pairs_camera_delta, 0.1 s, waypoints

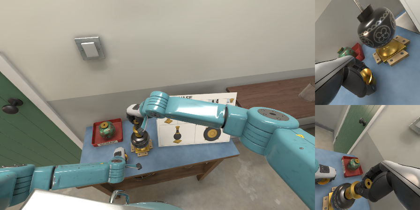R -91 81 606, -1 63 78, -78 -49 39, 21, tips 15 28 124, 23 64 125, 6 63 126. L -179 294 720, 0 66 76, 36 71 -61, 26, tips 15 -25 124, 24 -65 125, 7 -67 125. Base. Camera 1494, 0 -66 -76

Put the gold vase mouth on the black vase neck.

R: position x=+0 y=+22 z=+25 grip=-14 thumb thumb_x=+3 thumb_y=+33 thumb_z=-14 index index_x=-2 index_y=-19 index_z=-8 middle middle_x=+0 middle_y=-14 middle_z=-7 | L: position x=+0 y=+0 z=+0 rotation rx=+0.2 ry=+0.9 rz=-0.1 grip=-15 thumb thumb_x=+2 thumb_y=-26 thumb_z=-8 index index_x=-2 index_y=+13 index_z=-4 middle middle_x=-1 middle_y=+13 middle_z=-5 | base forward=+0 left=+0 turn_left=+0.0
